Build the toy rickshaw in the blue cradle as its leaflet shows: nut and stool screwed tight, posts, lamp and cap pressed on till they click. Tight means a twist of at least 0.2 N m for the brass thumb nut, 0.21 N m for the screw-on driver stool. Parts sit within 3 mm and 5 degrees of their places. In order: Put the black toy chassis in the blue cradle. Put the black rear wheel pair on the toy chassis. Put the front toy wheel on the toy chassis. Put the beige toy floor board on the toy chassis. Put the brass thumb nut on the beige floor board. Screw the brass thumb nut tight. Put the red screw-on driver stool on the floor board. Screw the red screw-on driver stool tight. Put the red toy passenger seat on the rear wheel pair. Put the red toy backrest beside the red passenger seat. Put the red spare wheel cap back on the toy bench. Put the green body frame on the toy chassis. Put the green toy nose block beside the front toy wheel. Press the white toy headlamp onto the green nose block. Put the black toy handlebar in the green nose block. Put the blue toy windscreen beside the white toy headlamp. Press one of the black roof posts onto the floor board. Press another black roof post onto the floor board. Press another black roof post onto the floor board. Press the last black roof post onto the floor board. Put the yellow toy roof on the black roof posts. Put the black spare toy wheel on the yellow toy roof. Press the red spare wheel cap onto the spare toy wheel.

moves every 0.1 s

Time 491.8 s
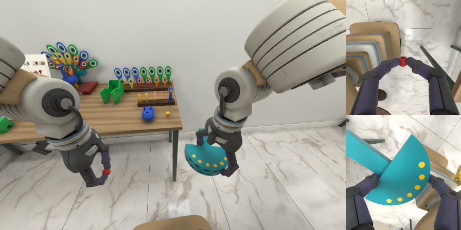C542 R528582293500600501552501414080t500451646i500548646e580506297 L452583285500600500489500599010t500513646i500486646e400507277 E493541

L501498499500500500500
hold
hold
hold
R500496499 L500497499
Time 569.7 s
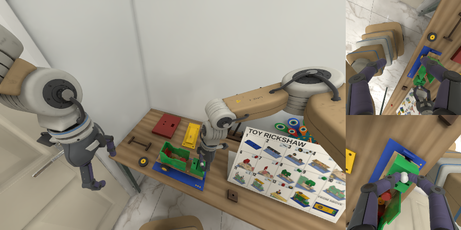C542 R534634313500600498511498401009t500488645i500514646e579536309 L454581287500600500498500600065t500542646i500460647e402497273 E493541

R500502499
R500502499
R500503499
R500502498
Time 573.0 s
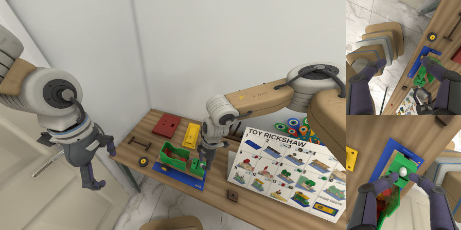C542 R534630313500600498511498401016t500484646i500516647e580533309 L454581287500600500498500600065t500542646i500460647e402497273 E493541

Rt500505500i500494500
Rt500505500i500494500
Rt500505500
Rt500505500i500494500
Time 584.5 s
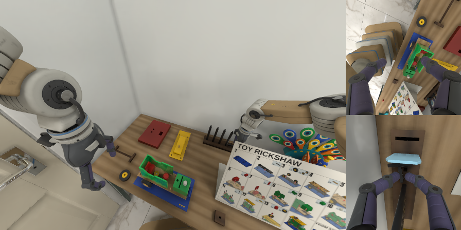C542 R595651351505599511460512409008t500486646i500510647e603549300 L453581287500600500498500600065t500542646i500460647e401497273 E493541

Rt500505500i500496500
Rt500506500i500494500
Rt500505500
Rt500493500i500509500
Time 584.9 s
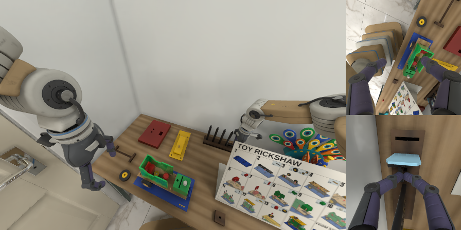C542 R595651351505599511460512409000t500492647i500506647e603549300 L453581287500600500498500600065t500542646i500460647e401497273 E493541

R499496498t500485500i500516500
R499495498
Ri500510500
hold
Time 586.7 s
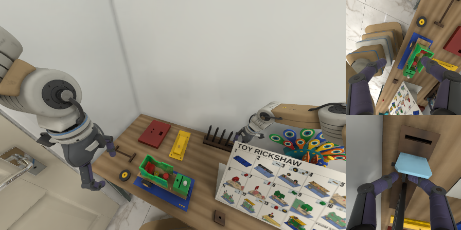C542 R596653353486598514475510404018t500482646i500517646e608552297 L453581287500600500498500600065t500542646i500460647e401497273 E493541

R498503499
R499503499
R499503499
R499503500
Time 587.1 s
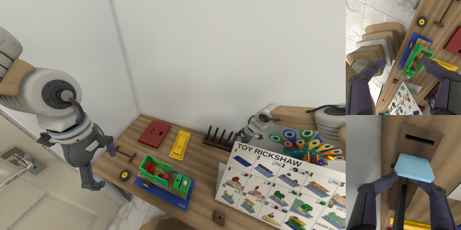C542 R596655354486598514475510404018t500482646i500517646e607553297 L453581287500600500498500600065t500542646i500460647e401497273 E493541

R498503499
R498502499
hold
R499499499
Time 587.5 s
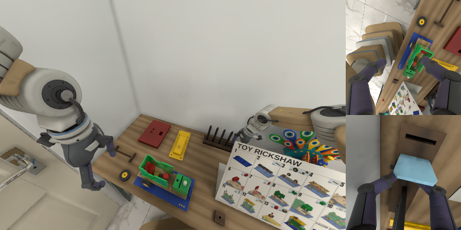C542 R596657354486598514475510404018t500482646i500516646e606554298 L453581287500600500498500600065t500542646i500460647e401497273 E493541

Ri500501501
hold
Ri500502501
hold
R499499499500500500500
R499499499499500500500i500503501
R499500499498500500500
R499500499498500500500
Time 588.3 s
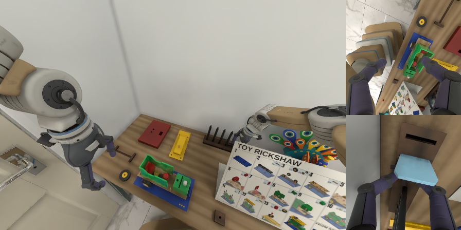C542 R596657354486598513475509404018t500482646i500517646e605555299 L453581287500600500498500600065t500542646i500460647e401497273 E493541

R499500498498500501500i500503501
R499501498497500501500
hold
Ri500504502
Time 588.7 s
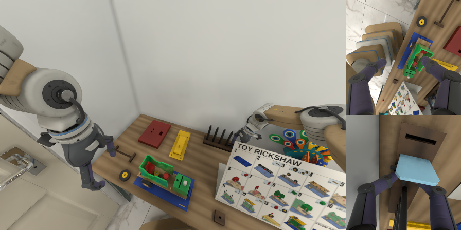C542 R596657354484598509475505403018t500482646i500516646e602556300 L453581287500600500498500600065t500542646i500460647e401497273 E493541

R499500498499500500500
hold
Ri500505502
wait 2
Rt500505500i500497501
Ri500496501
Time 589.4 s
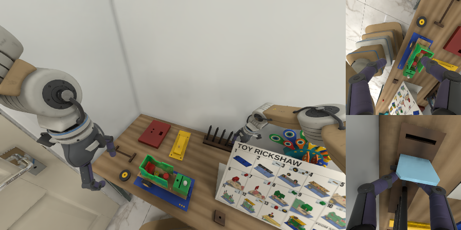C542 R596657354484598508475504403017t500482646i500516646e601556300 L453581287500600500498500600065t500542646i500460647e401497273 E493541

R498501497t500501499
Rt500500499i500494500
Ri500494500
Ri500494500
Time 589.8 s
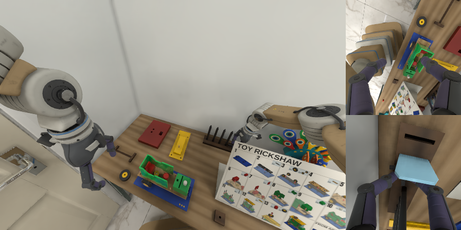C541 R596657354484598508475504403014t500481647i500512647e601556301 L453581287500600500498500600065t500542646i500460647e401497274 E493541

Ri500495500
Ri500495500
Ri500495500
Rt500504498i500496498
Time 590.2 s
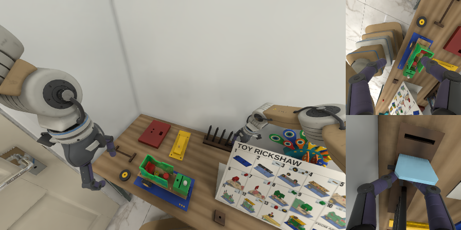C541 R596657354484598508475504403011t500481647i500508647e601556301 L453581287500600500498500600065t500542646i500460647e401497274 E493541

Rt500507497i500492496
hold
Rt500505499i500492497
Rt500505499i500491496
Ri500489496
R499500500t500506498i500487495
Ri500486494
R500499500t500507497i500485493
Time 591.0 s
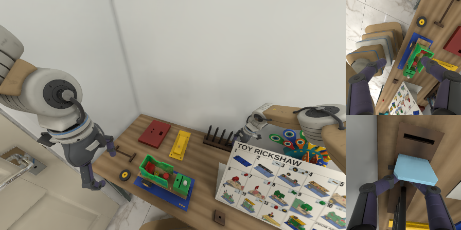C541 R596657354484598508475504403003t500488644i500507646e601556301 L453581287500600500498500600065t500542646i500460647e401497274 E493541

Rt500508497i500484492
Ri500482491
R500499501
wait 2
Rt500508497
R500498501
hold
R500497501
hold
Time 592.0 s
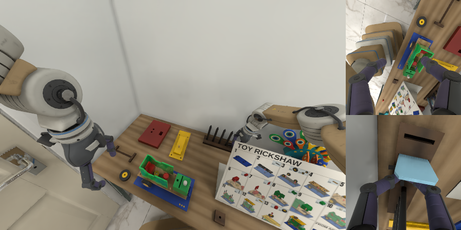C542 R596657354484598508475504403003t500489644i500508646e601556301 L453581287500600500498500600065t500542646i500460647e401497274 E493541

R500496500
R500495500
R500495500i500480490
R499496498i500488495
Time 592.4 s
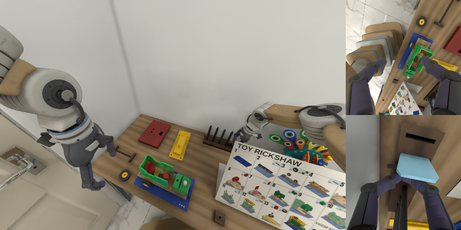C542 R596656354484598508475504403000t500490644i500502644e602556300 L453581287500600500498500600065t500542646i500460647e401497273 E493541

R499495498t500506497i500487494
R499494499t500500502i500506503
R499494498
R499495498t500501502
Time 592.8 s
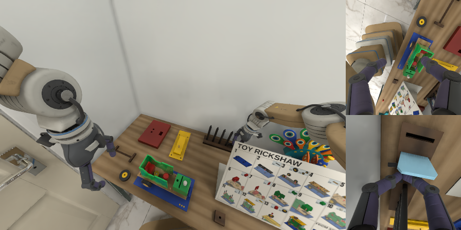C542 R596654354484598508475504403000t500490646i500506646e602554300 L453581287500600500498500600065t500542646i500460647e401497273 E493541

R499499499t500504501
R499500499t500505500
Rt500502499i500496499
Rt500506497i500489496
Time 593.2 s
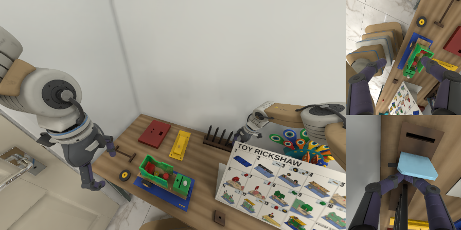C542 R596655354484598508475504403000t500493646i500507647e602555300 L453581287500600500498500600065t500542646i500460647e401497273 E493541

Rt500509495i500483492
Rt500512494i500480490
Rt500512494
R499498499501499500500t500509496i500486493
R499498500502499499500t500511494i500483491
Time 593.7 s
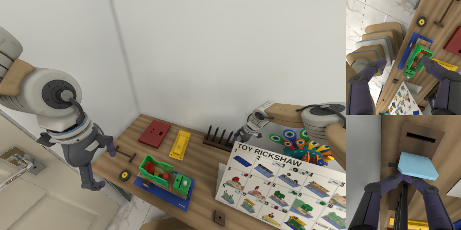C542 R596655355484598509476505403000t500493646i500505646e602555300 L453581287500600500498500600065t500542646i500460647e401497273 E493541

R499498500503499499500t500511495
Rt500507497i500490495
R500498499502499500500t500500499i500500499
R500498500502499500500t500496500i500505500
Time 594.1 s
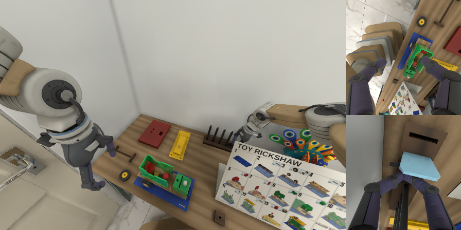C542 R596655355485598512477508403000t500492646i500506646e604554299 L453581287500600500498500600065t500542646i500460647e401497273 E493541

Ri500505500
Ri500504501
R499498498500499499500
hold
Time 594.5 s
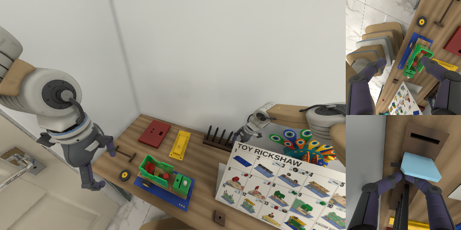C542 R596655355485598512478509403004t500489646i500510647e604554299 L453581287500600500498500600065t500542646i500460647e401497273 E493541

hold
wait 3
R499499498
R499500498
R499500498
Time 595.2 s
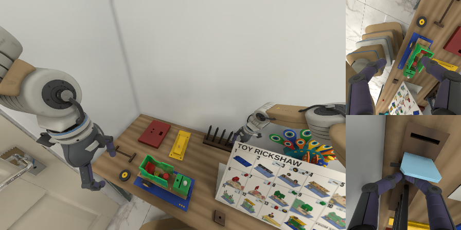C542 R596655355485598512478509403005t500489646i500510647e604554299 L453581287500600500498500600065t500542646i500460647e401497273 E493541

R499500499
R499500499
R499501499
R499501498
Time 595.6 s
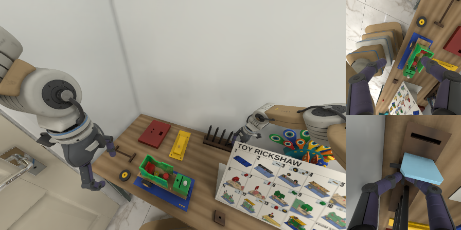C542 R596656356485598512478509403005t500489646i500511647e603555299 L453581287500600500498500600065t500542646i500460647e401497273 E493541

hold
R499498498
hold
Rt500501501
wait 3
Rt500501499
Ri500499499
R499498498500501501500
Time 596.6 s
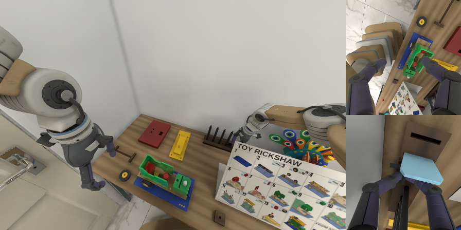C542 R596656355485598512478509403005t500489646i500511647e603555299 L453581287500600500498500600065t500542646i500460647e401497273 E493541

R499498497499501501500
R499498496498500501500
R498498495
R498498495498500500500
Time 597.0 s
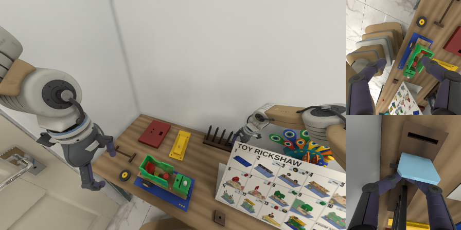C542 R595656354484598510478506403005t500489646i500511646e603555299 L453581287500600500498500600065t500542646i500460647e401497273 E493541

R498498495498500500500i500499500
R498498496498500500500
R498498496498500500500t500501499
R497498496498500501500
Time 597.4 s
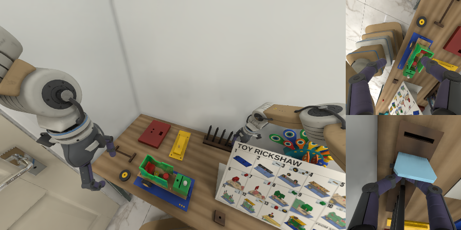C542 R595656353484598507478503403005t500489646i500511647e602556300 L453581287500600500498500600065t500542646i500460647e401497273 E493541

R498498495498500501500
R498498495
R498498495498500500500i500498500
hold
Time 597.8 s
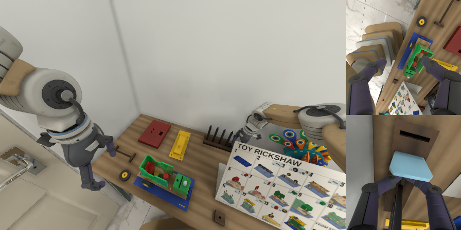C542 R594656352483598504478500403005t500489646i500511647e601556300 L453581287500600500498500600065t500542646i500460647e401497273 E493541

hold
R499499498
hold
Rt500501500
Rt500499500i500500499
R499498498499500500500t500497500i500503499
Rt500496500
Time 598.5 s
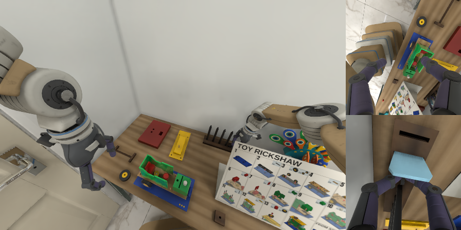C542 R594656352483598504478500403006t500488646i500511646e600556301 L453581287500600500498500600065t500542646i500460647e401497273 E493541

R499498498499500499500t500497501i500503500
Rt500499500
R499498498
R499499498
hold
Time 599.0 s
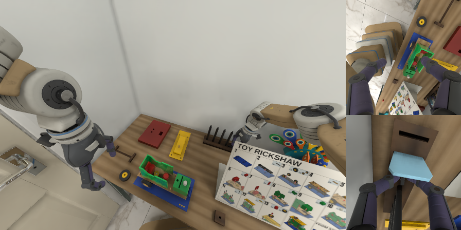C542 R594657352483599503478499403011t500486646i500513646e599556301 L453581287500600500498500600065t500542646i500460647e401497273 E493541

R499500498
hold
R499498498t500500501
Rt500502500i500496499
Rt500507498i500489496
Rt500511495i500483493
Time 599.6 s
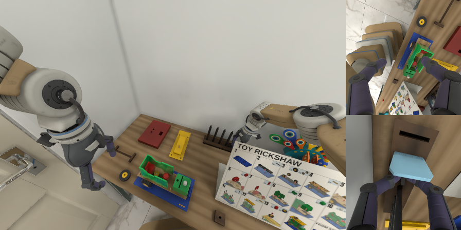C542 R594657352483599503478499403006t500488645i500510645e599557301 L453581287500600500498500600065t500542646i500460647e401497273 E493541

Rt500511495i500485493
hold
Rt500504499i500494498
R500499498t500499501i500499500
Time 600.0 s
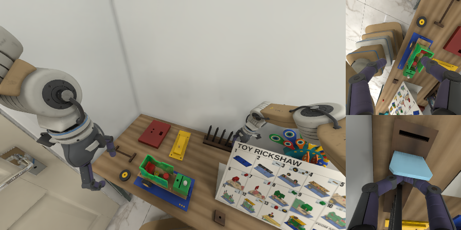C542 R594656352483599503478499403000t500493643i500506643e599556302 L453581287500600500498500600065t500542646i500460647e401497274 E493541

R500498498t500497501i500502501
R499496498t500495501i500504501
R499494498t500498500i500501500
R499490497t500497500i500504500
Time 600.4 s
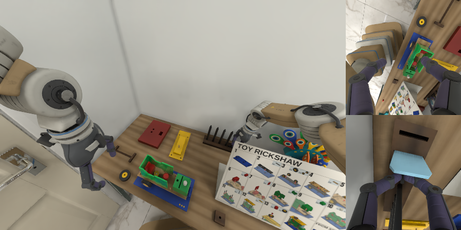C542 R594655352483599503478499403003t500489644i500508644e599556301 L453581287500600500498500600065t500542646i500460647e401497273 E493541

R498486495t500497501i500505501
R497484492t500496501i500506502
R495484488t500497501i500505502
R494486485500500501500t500498501
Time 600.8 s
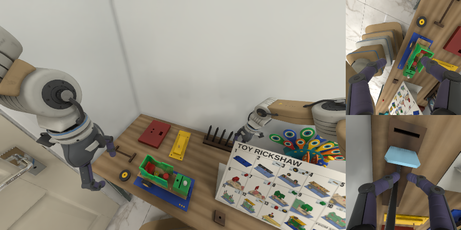C542 R593650349483599503478499403012t500485645i500514646e605550299 L453581287500600500498500600065t500542646i500460647e401497273 E493541

R494488483i500502501
R494490486501499501500
R495492490t500499500
R497495494500500500500i500501500
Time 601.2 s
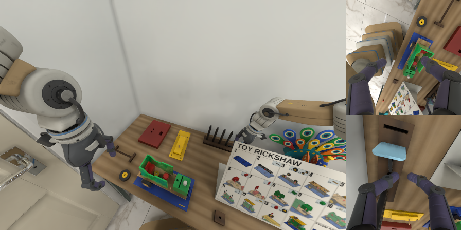C542 R591647344483598504478500402015t500484646i500515646e611547295 L453581287500600500498500600065t500542646i500460647e401497273 E493541

hold
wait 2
Rt500498501i500502501
Rt500485504i500515504
Rt500466506i500536505
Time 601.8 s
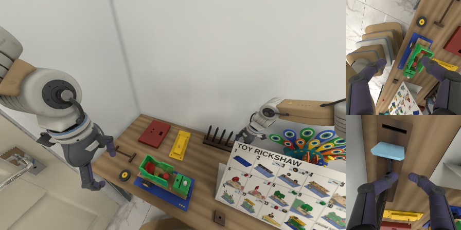C542 R591647344483598504478500402023t500479647i500519648e612547295 L453581287500600500498500600065t500542646i500460647e401497273 E493541

Rt500456502i500549501
Rt500460497i500544496
Rt500475494
Rt500487496
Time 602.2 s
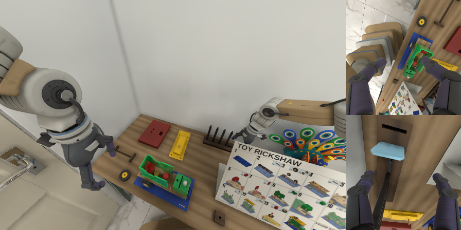C542 R591647344483598504478500402122t500431648i500569648e612547295 L453581287500600500498500600065t500542646i500460647e401497273 E493541

hold
hold
Rt500508501i500492500
Rt500513500i500489500
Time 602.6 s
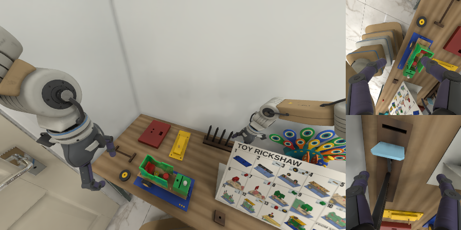C542 R591647344483598504478500402126t500427647i500572647e612547295 L453581287500600500498500600065t500542646i500460647e401497273 E493541

Ri500489499
Rt500508499i500490499
Rt500506499i500489499
Rt500505500i500488500
